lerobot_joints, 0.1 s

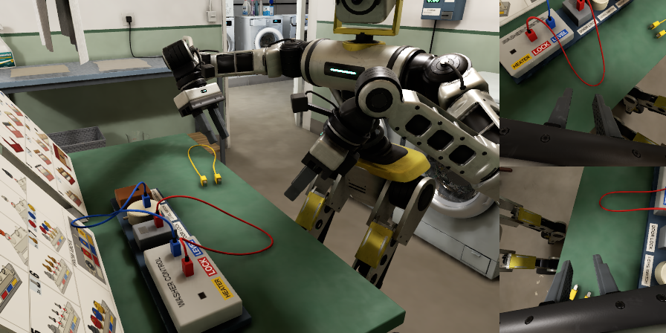R joints 79 53 -68 108 -67 83 -50, 397 -131 165, -13 52 -84, 97 25 0, 32. L joints 51 50 -33 115 -95 90 -12, 444 172 163, 25 -48 -84, -89 -46 0, 32. Torso joints 326. Base. Camera 866 562 461, -58 -71 -41, -77 64 -1
{"right_j1.pos": 78.9, "right_j2.pos": 53.4, "right_j3.pos": -68.1, "right_j4.pos": 107.7, "right_j5.pos": -67.3, "right_j6.pos": 83.3, "right_j7.pos": -49.7, "right_grip.pos": 29, "left_j1.pos": 51.5, "left_j2.pos": 50.4, "left_j3.pos": -32.7, "left_j4.pos": 115.0, "left_j5.pos": -95.3, "left_j6.pos": 89.9, "left_j7.pos": -11.8, "left_grip.pos": 29, "t1.pos": 326.3, "forward.pos": 0.0, "left.pos": 0.0, "turn_left.pos": 0.0}

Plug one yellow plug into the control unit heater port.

{"right_j1.pos": 78.8, "right_j2.pos": 53.4, "right_j3.pos": -68.0, "right_j4.pos": 107.8, "right_j5.pos": -67.3, "right_j6.pos": 83.3, "right_j7.pos": -49.8, "right_grip.pos": 29, "left_j1.pos": 51.6, "left_j2.pos": 50.3, "left_j3.pos": -32.7, "left_j4.pos": 114.8, "left_j5.pos": -95.1, "left_j6.pos": 90.0, "left_j7.pos": -12.2, "left_grip.pos": 29, "t1.pos": 326.3, "forward.pos": 0.0, "left.pos": 0.0, "turn_left.pos": -5.5}
